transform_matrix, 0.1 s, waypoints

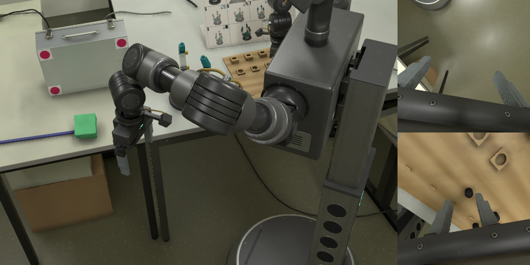R 291 -487 93, 0 0 -100, 15 -99 0, 40. L 358 455 484, 0 0 -100, 0 100 0, 110. Base. Camera -198 1213 1494, 31 -63 -71, -91 -42 -3
right matrix: 0.989 0.150 -0.003 0.291 0.150 -0.989 -0.002 -0.487 -0.003 0.002 -1.000 0.093; gripper: 0.040
left matrix: -1.000 0.000 0.001 0.358 0.000 1.000 -0.001 0.455 -0.001 -0.001 -1.000 0.484; gripper: 0.110
base: 0.000 0.000 0.000

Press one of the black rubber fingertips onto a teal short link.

right matrix: 0.989 0.150 -0.001 0.280 0.150 -0.989 -0.004 -0.499 -0.002 0.004 -1.000 0.068
left matrix: -1.000 0.000 0.000 0.359 0.000 1.000 0.000 0.455 0.000 0.000 -1.000 0.483
base: 0.001 0.000 0.000
